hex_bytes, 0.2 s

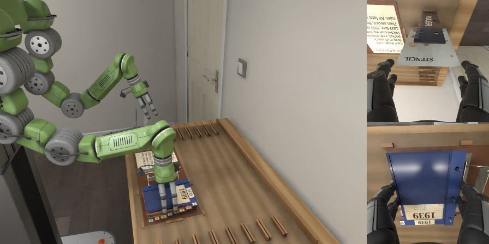R -70 670 720, 2 100 2, -25 -1 97, 121, tips 19 -69 147, 18 68 147, -18 68 147, -18 -68 147. L -171 534 1169, 36 93 9, -25 0 97, 126, tips 18 76 145, 18 -77 145, -18 -77 145, -18 77 145. Base. Camera 719, -1 46 89, 100 1 0

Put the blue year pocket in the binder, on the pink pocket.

80080080080080080025A8007BD7ED8008867ED8008877EE8007737EF80080080080080080014680074081A80088181B80088E81B80076581B800800800
